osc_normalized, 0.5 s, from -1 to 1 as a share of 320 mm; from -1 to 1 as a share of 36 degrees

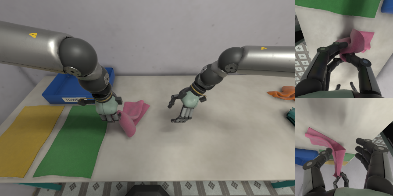R 463 -127 193, -8 44 -89, -96 -28 -6, 61, tips 0 -40 145, 23 39 147, 0 39 147, -23 39 147. L 426 143 231, 16 1 -99, 99 0 16, 0, tips 0 3 142, 23 1 142, 0 -15 148, -23 0 143. Base. Head 0 48. Camera 134 -1 665, 67 0 -74, 0 -100 0

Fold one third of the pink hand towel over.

[0.053, 0.003, 0.076, 0.209, 0.052, -0.109, 0.02, 0.000, 0.000, 0.000, 0.000, 0.000, 0.000, 0.000, 0.000, 0.000, 0.000, 0.000, 0.000, 0.095, -0.038, 0.194, -0.003, -0.035, 0.008, 1.00, 0.000, 0.000, 0.000, 0.000, 0.000, 0.000, 0.000, 0.000, 0.000, 0.000, 0.000, 0.000, 0.000, 0.000, 0.000, 0.000, 0.000]
